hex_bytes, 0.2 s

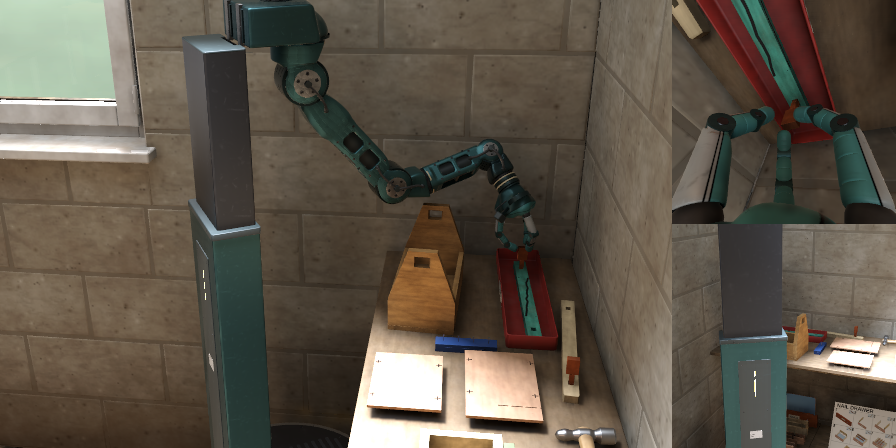R 459 821 1833, 25 97 0, -42 11 90, 28, tips 0 -22 152, 19 11 152, -19 11 153. Base. Camera 921, -1 38 92, 100 1 0

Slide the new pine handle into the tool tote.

89260775D84376883CC898007DD8048278158017D9819808800800800
